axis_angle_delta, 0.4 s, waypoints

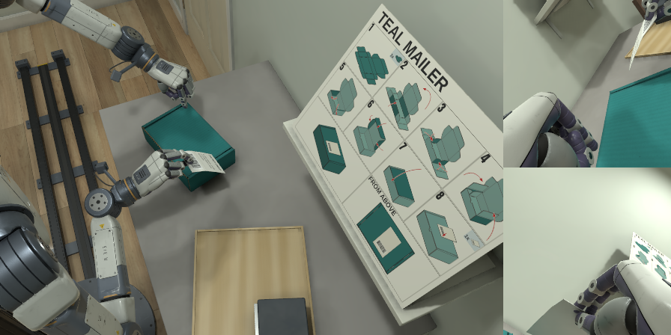R 473 -82 177, 87 -20 -45, 44 -9 89, 0, tips 15 42 124, 24 52 126, 6 53 125, -10 43 56, -22 41 51. L 607 109 131, 13 -31 -94, -37 87 -33, 0, tips 21 -44 80, 17 -48 125, 6 -43 74, -10 -40 66, -22 -39 60. Base. Camera 170 -659 1096, 37 41 -83, 74 -67 0

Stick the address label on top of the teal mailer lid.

right position: 4.0 8.6 -0.2; rotation: -0.01 0.00 1.00 7.0; thumb: 0.2 1.0 -0.4; index: -0.2 -0.7 -0.3; middle: 0.0 -0.6 -0.3; ring: 0.0 -0.1 0.0; little: 0.0 0.0 0.0
left position: 0.0 0.0 0.0; rotation: 0.50 -0.21 0.84 0.1; thumb: 0.0 0.0 0.0; index: 0.0 0.0 0.0; middle: 0.0 0.0 0.0; ring: 0.0 0.0 0.0; little: 0.0 0.1 0.0
base: 0.0 0.0 0.0
